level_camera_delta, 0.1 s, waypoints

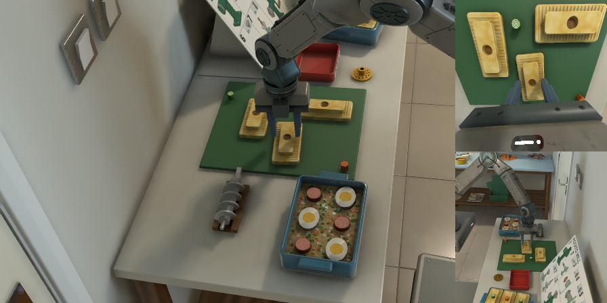R -1 996 1006, 1 100 -1, 99 -1 -15, 41. Base. Camera 1047, -9 72 69, 99 13 0

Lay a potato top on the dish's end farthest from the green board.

R500502500500500500500 B500500500
